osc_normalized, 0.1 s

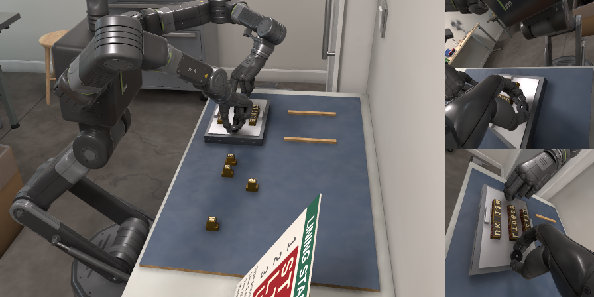R 425 -88 936, 1 0 -100, 51 86 0, 19, tips 15 29 124, 24 62 125, 7 64 125, -10 43 56, -22 42 51. L 428 101 936, 0 -1 -100, 72 70 0, 19, tips 16 -30 124, 23 -63 125, 6 -65 125, -10 -43 56, -22 -42 51. Base. Camera 631 -1306 1670, -16 82 -55, 99 17 -5

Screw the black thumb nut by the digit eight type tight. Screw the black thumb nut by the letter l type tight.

[0.000, 0.000, 0.000, 0.005, 0.002, -0.103, 0.92, 0.000, 0.000, 0.000, 0.000, 0.000, 0.000, 0.000, 0.000, 0.000, 0.000, 0.000, 0.000, 0.000, 0.000, 0.000, 0.002, -0.001, 0.002, 0.003, 0.002, -0.102, 0.92, 0.000, 0.000, 0.000, 0.000, 0.000, 0.000, 0.001, -0.006, 0.001, 0.000, 0.000, 0.000, 0.000, 0.000, 0.000, 0.000, 0.000, 0.000]
